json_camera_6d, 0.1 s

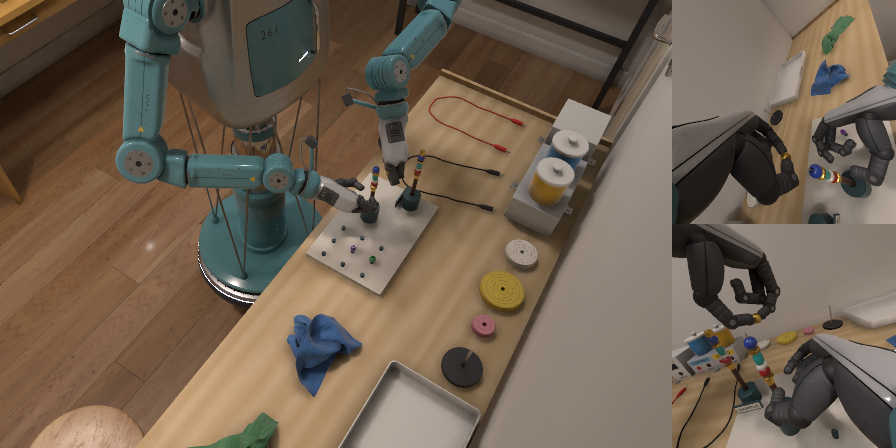R 76 -69 1323, 67 -10 73, 59 67 -45, 14, tips 18 26 107, 17 68 108, 6 43 74. L 119 -103 1247, 5 57 82, -20 -80 57, 2, tips 18 -34 106, 19 -57 108, 7 -44 63. Base. Camera 1133, 5 -59 -81
{"right": {"position": [0.076, -0.069, 1.323], "rotation": [0.449, -0.736, -0.507, 0.589, 0.670, -0.451], "gripper": 0.014, "thumb": [0.018, 0.026, 0.107], "index": [0.017, 0.068, 0.108], "middle": [0.006, 0.043, 0.074]}, "left": {"position": [0.119, -0.103, 1.247], "rotation": [-0.979, 0.193, -0.070, -0.199, -0.798, 0.569], "gripper": 0.002, "thumb": [0.018, -0.034, 0.106], "index": [0.019, -0.057, 0.108], "middle": [0.007, -0.044, 0.063]}, "base": [0.000, 0.000, 0.000]}

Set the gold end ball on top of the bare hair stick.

{"right": {"position": [0.078, -0.070, 1.324], "rotation": [0.449, -0.736, -0.506, 0.589, 0.670, -0.451], "gripper": 0.014, "thumb": [0.018, 0.026, 0.106], "index": [0.017, 0.067, 0.108], "middle": [0.006, 0.044, 0.073]}, "left": {"position": [0.114, -0.113, 1.245], "rotation": [-0.936, 0.316, -0.157, -0.349, -0.768, 0.537], "gripper": 0.000, "thumb": [0.018, -0.039, 0.104], "index": [0.020, -0.052, 0.105], "middle": [0.007, -0.045, 0.063]}, "base": [0.000, 0.000, 0.000]}
